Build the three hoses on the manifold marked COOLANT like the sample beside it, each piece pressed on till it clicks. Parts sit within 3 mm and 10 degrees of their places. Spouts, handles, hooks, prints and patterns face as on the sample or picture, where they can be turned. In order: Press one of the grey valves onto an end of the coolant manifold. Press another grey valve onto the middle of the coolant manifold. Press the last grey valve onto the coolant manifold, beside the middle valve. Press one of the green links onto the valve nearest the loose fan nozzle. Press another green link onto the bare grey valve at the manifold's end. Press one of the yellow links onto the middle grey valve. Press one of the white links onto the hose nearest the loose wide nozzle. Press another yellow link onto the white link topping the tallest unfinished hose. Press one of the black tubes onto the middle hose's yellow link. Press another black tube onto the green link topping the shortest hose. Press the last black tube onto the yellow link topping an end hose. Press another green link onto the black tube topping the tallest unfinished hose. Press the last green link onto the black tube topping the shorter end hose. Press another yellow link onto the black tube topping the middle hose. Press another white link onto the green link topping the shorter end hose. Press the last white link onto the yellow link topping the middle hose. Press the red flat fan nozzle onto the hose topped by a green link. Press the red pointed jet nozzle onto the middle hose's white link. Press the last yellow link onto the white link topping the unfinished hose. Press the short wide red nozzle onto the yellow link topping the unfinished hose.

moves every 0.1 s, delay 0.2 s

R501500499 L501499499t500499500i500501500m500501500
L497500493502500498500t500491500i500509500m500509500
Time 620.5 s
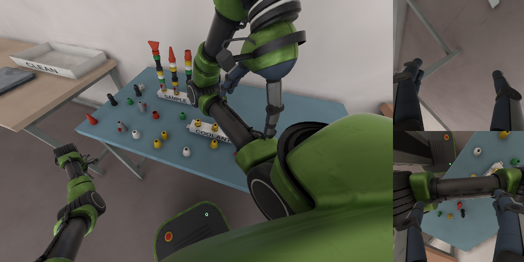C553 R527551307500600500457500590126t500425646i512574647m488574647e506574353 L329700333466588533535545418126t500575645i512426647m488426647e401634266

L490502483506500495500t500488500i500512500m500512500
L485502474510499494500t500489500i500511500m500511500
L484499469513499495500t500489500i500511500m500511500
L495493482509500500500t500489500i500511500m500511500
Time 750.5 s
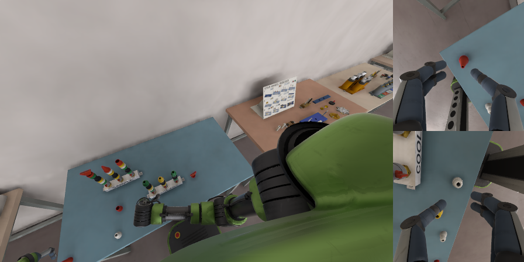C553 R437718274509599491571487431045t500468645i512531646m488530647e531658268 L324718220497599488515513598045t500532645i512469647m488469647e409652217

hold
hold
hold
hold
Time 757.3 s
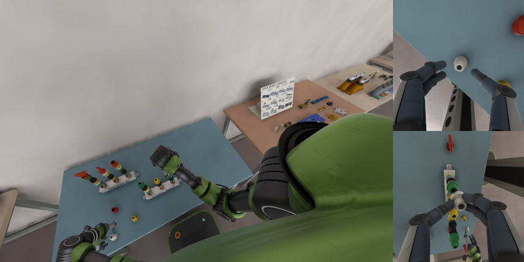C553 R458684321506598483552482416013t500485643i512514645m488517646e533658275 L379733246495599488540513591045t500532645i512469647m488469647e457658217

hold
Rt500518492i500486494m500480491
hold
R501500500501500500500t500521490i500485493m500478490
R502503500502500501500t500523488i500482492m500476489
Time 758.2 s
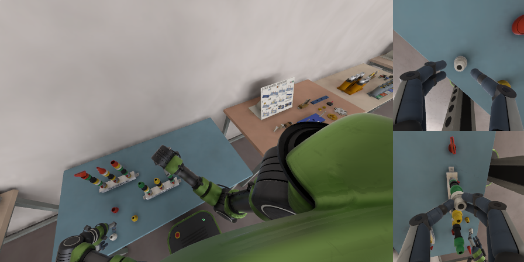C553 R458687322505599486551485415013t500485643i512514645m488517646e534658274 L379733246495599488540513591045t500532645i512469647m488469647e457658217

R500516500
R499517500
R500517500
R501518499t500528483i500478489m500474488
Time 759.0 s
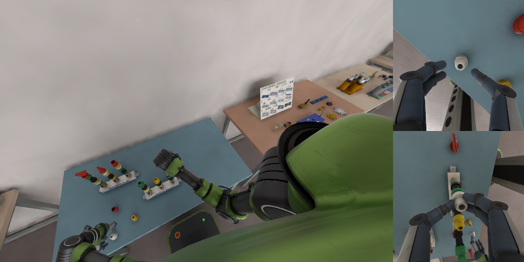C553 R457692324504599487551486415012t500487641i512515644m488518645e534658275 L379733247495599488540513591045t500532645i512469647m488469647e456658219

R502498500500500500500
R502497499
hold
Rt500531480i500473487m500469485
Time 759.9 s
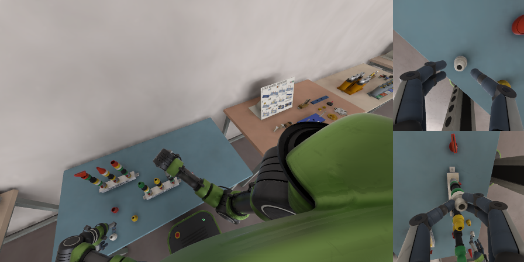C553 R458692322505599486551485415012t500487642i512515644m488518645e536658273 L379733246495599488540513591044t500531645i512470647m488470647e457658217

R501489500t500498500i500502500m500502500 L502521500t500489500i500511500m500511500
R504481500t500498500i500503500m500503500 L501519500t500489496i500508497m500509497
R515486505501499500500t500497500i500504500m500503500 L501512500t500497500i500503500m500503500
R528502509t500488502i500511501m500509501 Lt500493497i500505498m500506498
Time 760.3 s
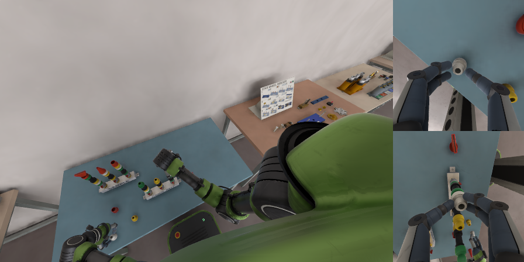C553 R458689323505599486551486415018t500484642i512517645m488520645e535658273 L379739247494599488541513590018t500518645i512483646m488483646e456658217

R537524512501498499500t500487503i500511502m500509501 Lt500485494i500513496m500514495
R540539513t500489502i500509501 L501499499t500473486i500523490m500523490
R540549513501498499500t500493501i500505501m500504500 L501489499t500472484i500524489m500524489
R539552513i500503500m500502500 L501476500t500473485i500523490m500522490
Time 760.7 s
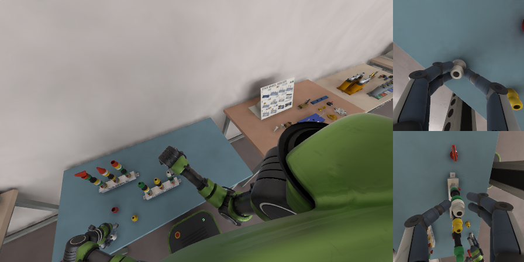C553 R467692326505599487552486416037t500473645i512527646m488528646e542659270 L379740247494599488541513590015t500516644i512484646m488484646e456658218

R537553512501498499500 L502461500t500475487i500522491m500521491
R535553511i500501500 L503450502500499500500t500476488
R529550509501498500500 L507443507
R523545507 L512441513500499500500
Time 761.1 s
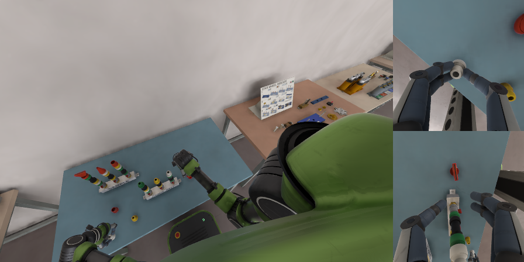C553 R480711331507599488554486417045t500469645i512530646m488530646e549659263 L379731247494599488541513590013t500515643i512484646m488484646e458658217

R515536504502499500500 L520444520500499500500t500477488
R508526502 L525451524t500477489i500521491
R503515501 L520467519
R501506500 L511483510
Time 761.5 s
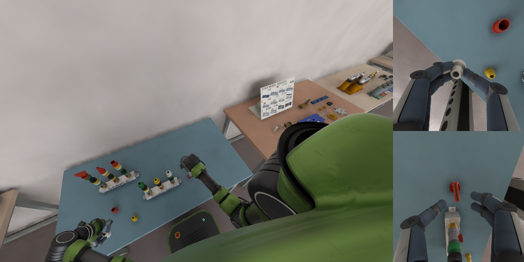C553 R487726333507599489555487418045t500468645i512530646m488530646e550658261 L384711252494599488540514591013t500515643i512484646m488484646e462657214

hold
Lt500478489m500520492
hold
hold
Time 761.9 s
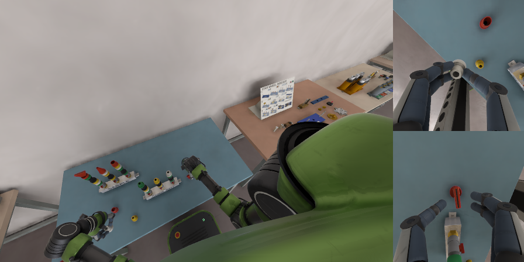C553 R488729334507599490555487418045t500468645i512530646m488530646e550658261 L388705256494599488539513591014t500515643i512484646m488485646e463657212

hold
L500500499
Lt500479490i500520491m500519492
hold
L500500499
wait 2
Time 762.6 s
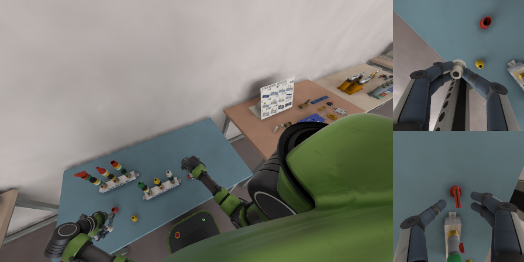C553 R488728334507599490555487418045t500468645i512530646m488530646e550658261 L388705256494599488539513591014t500515643i512484646m488484646e463657212

L503490502500499500500
L507479505
L516471514500499500500
L527470522500499500500
L537473530499498500500
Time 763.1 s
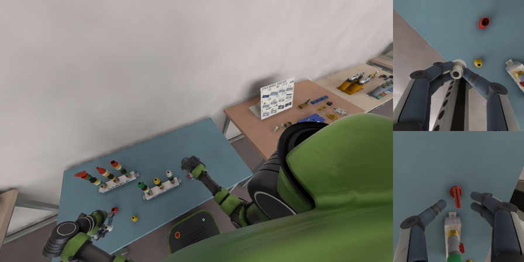C553 R488728334507599490555487418045t500468645i512530646m488530646e550658261 L391699259494599488538513591014t500515643i512484646m488484646e463657212

L544476534
L547479535
L549481535
L548481536
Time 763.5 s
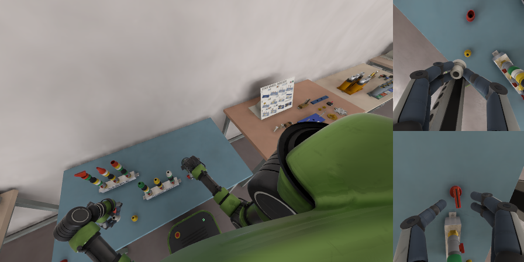C553 R488728334507599490555487418045t500468645i512530646m488530646e550658261 L403691270494599486537515592014t500515643i512484646m488484646e461656205

L547480537
L546478538
L544477540
L542477542
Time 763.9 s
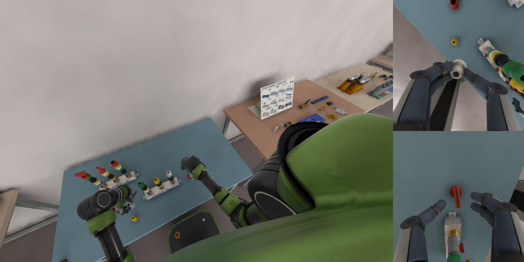C553 R488728334507599490555487418045t500468645i512530646m488530646e550658261 L420684283494599486537515592014t500515643i512484646m488484646e454657202

L539479545500501499500
L535486549
L531494551500502500500
L524506545500502500500
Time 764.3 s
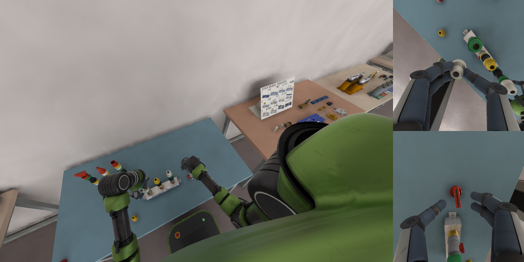C553 R488728334507599490555487418045t500468645i512530646m488530646e550658261 L434677298494599486538515591014t500515643i512484646m488484646e445659215

L516517535500502500500
L509522521t500480491m500519491
L504520509
L501513502501501500500
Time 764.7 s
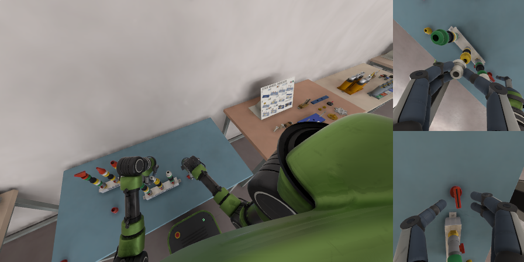C553 R488728333507599490555487418045t500468645i512530646m488530646e550658260 L440682312493599485539516590014t500515643i512484646m488485646e444659225

L500506500
hold
hold
hold
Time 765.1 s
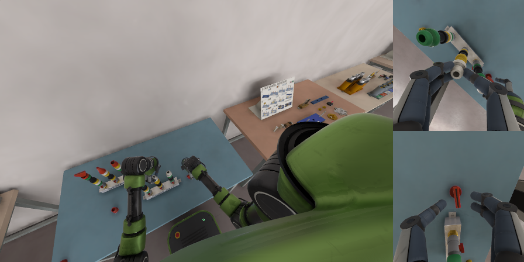C553 R488728333507599490555487418045t500468645i512530646m488530646e550658261 L441685313493599486540516590014t500515644i512484646m488485646e444659225

L500502498501500499500t500475487i500524488m500523489
L500506498502500499500t500466479i500531483m500530484
L500511497t500465478i500532482m500531483
L500514498
L500515499t500465478
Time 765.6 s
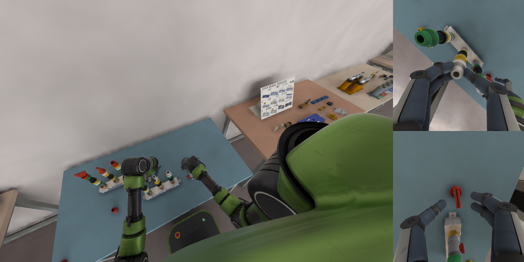C553 R488728333507599490555487418045t500468645i512530646m488530646e550658261 L440686313494599487540514590013t500515643i512484645m488485645e444659223

L500516500i500532482
L500516500
L501517500
L500518499t500464476i500531484
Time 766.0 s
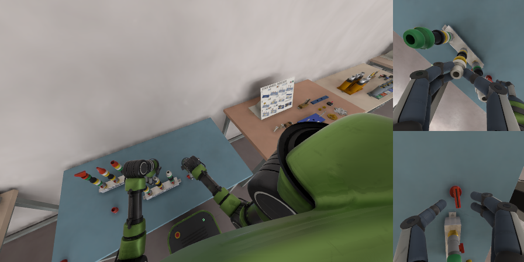C553 R488728333507599490555487418045t500468645i512530646m488530646e550658261 L440692313494599488540514590013t500514643i512484645m488485645e444659222

hold
L500513498499500499500
L500509498
L500503498
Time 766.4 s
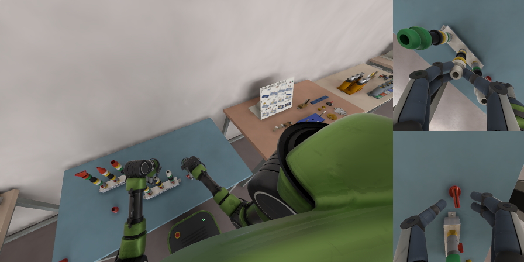C553 R487729334507599490555488418045t500468645i512530646m488530646e549659262 L440692315494599488540513591013t500514643i512484645m488484645e443659224

L500499498
L500498498
hold
hold
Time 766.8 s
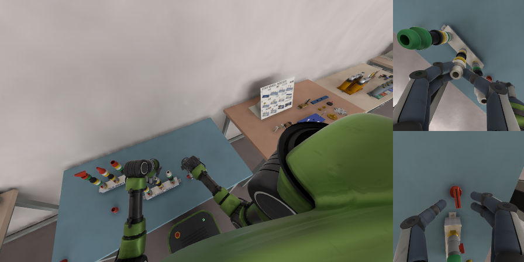C553 R488728333507599489555487418045t500468645i512530646m488530646e550658261 L441692313495599487540514590012t500514643i512484645m488485645e444659222

hold
L500498499
R500501499t500503500i500496500m500496500 Lt500472484i500525489m500524489
R500510499t500504500 Lt500490495i500509497m500509497
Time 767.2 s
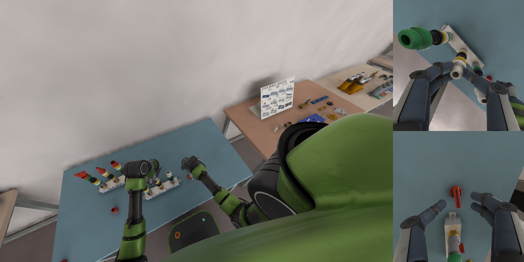C553 R488728333507599490555487418045t500468645i512530646m488530646e550658261 L440692313495599487540514590013t500514643i512484645m488485645e444659222

R500519498t500504500i500496500m500495500 Lt500501500i500499500m500499500
R501524498499499500500t500504500i500496500m500496500 L500489499t500502500i500498500m500498500
R501523499t500504500i500496500m500496500 L498477499t500502500i500497500m500497500
R501517499500500500500t500504500i500496500m500496500 L490464498t500503500i500497500m500496500
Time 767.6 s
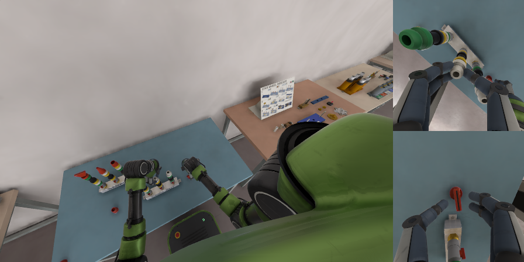C553 R488734333507599489556487418036t500473645i512526646m488526646e550658261 L440691313495599487540514590018t500517643i512482646m488483646e444659222

R501511499t500504500i500496500m500496500 L479460496500499500500t500512501i500489500m500489500
R500505499t500504500i500496500m500496500 L463467492t500512502i500489501m500489501
Rt500504500i500496500m500496500 L450479488t500510502m500491501
Rt500504500i500496500m500496500 L442493483t500506501
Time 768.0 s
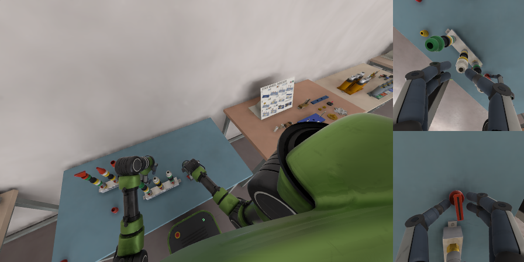C553 R488739333507599489556487418027t500477645i512521646m488521646e549659262 L434679312495599488540513591035t500526644i512474646m488474646e443659226

Rt500504500i500496500m500496500 L441505480i500498500
Rt500504500i500496500m500496500 L442513476
Rt500504500i500496500m500496500 L445518473i500499500m500499500
Rt500504500i500496500m500496500 L447521470500499501500
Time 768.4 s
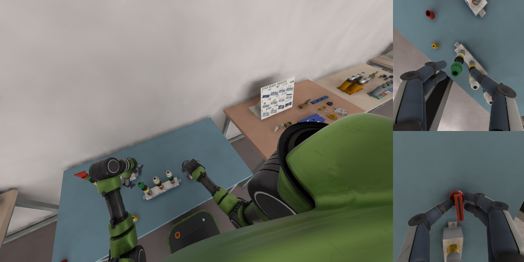C553 R488739333507599489556487418018t500482645i512517646m488517646e549659262 L414679306495599488540513591044t500531645i512470646m488470647e442659226

Rt500504500i500496500m500496500 L450522467
Rt500504500i500496500m500496500 L451523465
R500498499t500502500i500496500m500496500 L453523462
R500489499t500507497i500495498m500495498 L455524460
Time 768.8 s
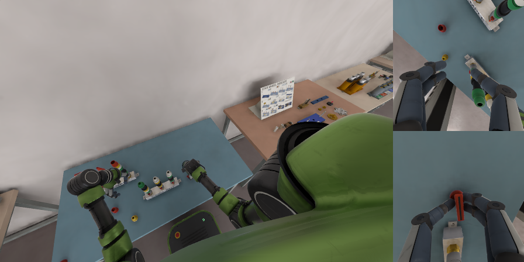C553 R488739333507599489556487418010t500486645i512513647m488513647e549659262 L393687294495599488539513591045t500532645i512469646m488469647e442659223

R501477499500501500500t500523488i500483492m500482492 L457524459
R501461500500503500500t500535475i500472484m500472483 L458524458
R501449499500504500500t500538472i500469482m500468481 L459523456
R500441498500505500500i500469481m500468481 L460523455
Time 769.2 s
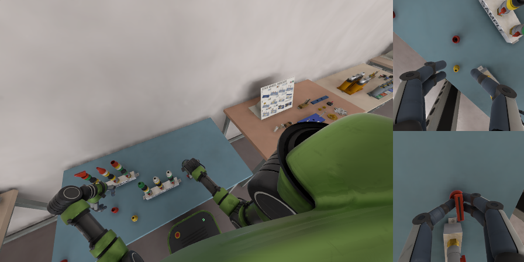C553 R488730333507599489554487417005t500489643i512512646m488511646e550658261 L377696279495599488539513591045t500532645i512469646m488469647e442659222

R499438495500505500500t500535475i500468481 L461523454
R496438488500505500500 L462523454
R492440479499505499500 L462523453
R486445470499504499500 L463523453
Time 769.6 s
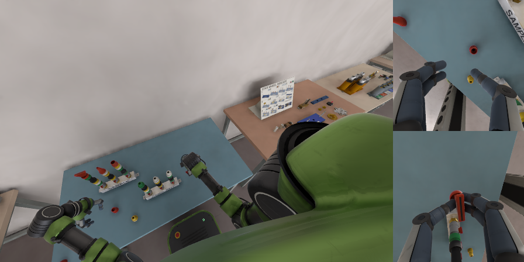C553 R487708331506599489549488414005t500490643i512512646m488511646e552658260 L363705264495599488539513591045t500532645i512469646m488469647e439659222

R481451464499504500500 L463523453
R473457461500503500500 L462522453
R466462461500503500500 L462521453500501500500
R458467465 L461520453
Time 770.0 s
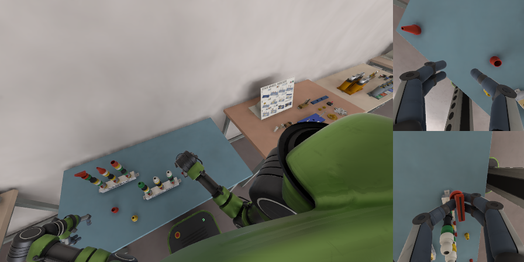C553 R481693320506599489545487412005t500490643i512512646m488511646e552658262 L351712249495599488539513591045t500532645i512469646m488469647e432658223

R452472469499502500500 L461520454
R446475476 L459519455
R443477481499501500500 L459519456
R441478487 L462517460499501501500
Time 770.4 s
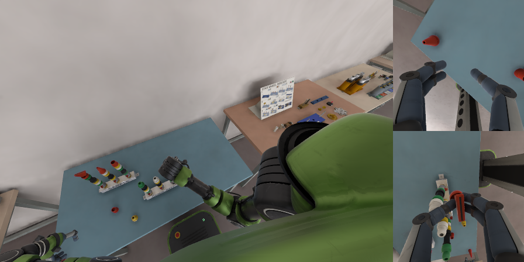C553 R464682310506599489543487411005t500490643i512512646m488511646e542659269 L337719233496599489540512591045t500532645i512469646m488469647e419655221

R440478490 L468515467
R440478493 L477513476
R441479495 L485511485
R446483496 L493507492
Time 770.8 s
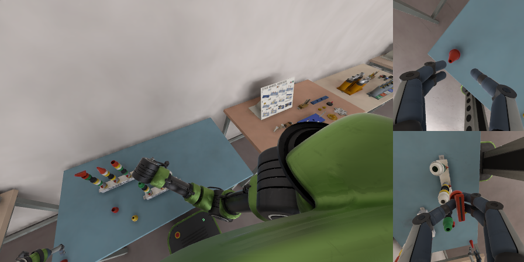C553 R443675306506599488543487411005t500490643i512512646m488511646e522656275 L325726221495599488540513591045t500532645i512469646m488469647e406650218

R454489496
R467498496500499501500 L500500499
R479504496t500534476m500467480
R490505497
